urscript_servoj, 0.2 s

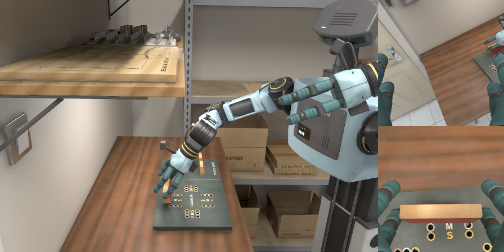R joints 52 44 -63 115 31 -93 169, 529 -193 91, 53 -19 -83, -35 -94 -1, 88, tips 19 -52 131, 19 52 131, -19 54 131, -19 -54 131. L joints 46 72 15 139 -81 84 -78, 377 212 458, 75 -47 -45, -62 -74 -26, 112, tips 19 66 131, 19 -66 131, -19 -66 131, -19 66 131. Torso joints 770. Base. Camera 754 699 635, -31 -89 -35, -95 32 2
servoj([0.9039, 0.7654, -1.0964, 2.0049, 0.5456, -1.6306, 2.9537]) # right
rq_move(54) # right
set_thumb([0.019, -0.052, 0.131]) # right
set_index([0.019, 0.052, 0.131]) # right
set_middle([-0.019, 0.054, 0.131]) # right
set_ring([-0.019, -0.054, 0.131]) # right
servoj([0.7974, 1.2549, 0.2637, 2.4287, -1.4080, 1.4668, -1.3666]) # left
rq_move(0) # left
set_thumb([0.019, 0.066, 0.131]) # left
set_index([0.019, -0.066, 0.131]) # left
set_middle([-0.019, -0.066, 0.131]) # left
set_ring([-0.019, 0.066, 0.131]) # left
set_torso([0.770])
set_base([0.000, 0.000, 0.0000])

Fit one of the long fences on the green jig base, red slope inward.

servoj([0.7735, 0.7771, -1.0981, 2.1208, 0.2504, -1.6348, 2.9987]) # right
rq_move(53) # right
set_thumb([0.019, -0.053, 0.131]) # right
set_middle([-0.019, 0.045, 0.132]) # right
set_ring([-0.019, -0.045, 0.132]) # right
servoj([0.7869, 1.2475, 0.2730, 2.4334, -1.4133, 1.4712, -1.3663]) # left
set_torso([0.771])
set_base([0.000, 0.000, 0.0002])
